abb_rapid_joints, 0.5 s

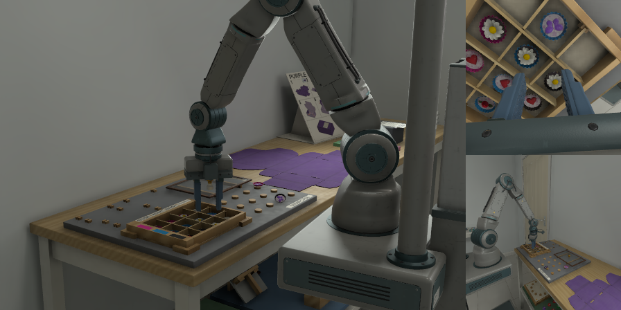R joints -23 23 -21 129 17 30 39, 440 34 874, 0 1 -100, -76 -65 0, 39. Torso joints 497. Base. Camera -314 1274 1374, 47 -85 -25, -87 -48 0
MoveAbsJ [-22.8,23.5,-20.6,128.9,17.1,30.1,38.6], vmax, fine, tool0;
g_MoveTo 38.7;
Set_torso [497.4];
Set_base [0.0,0.0,0.0];

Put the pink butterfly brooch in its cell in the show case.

MoveAbsJ [-1.4,26.5,-20.8,123.3,17.4,33.0,17.6], vmax, fine, tool0;
Set_base [-0.1,0.0,0.0];
